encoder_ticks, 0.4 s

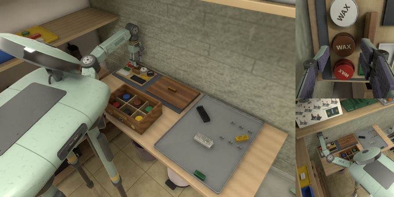R joints -39 104 83 62 81 102 83, 852 79 76, 0 -1 -100, -95 30 0, 53. Torso joints 593. Base. Camera -213 -560 864, 64 35 -69, 41 -91 -8
1601,3227,2995,2753,2965,3210,2993,53,593,0,0,2048

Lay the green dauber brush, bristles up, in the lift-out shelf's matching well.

1551,3263,2944,2948,2904,3229,2826,36,593,0,0,2048
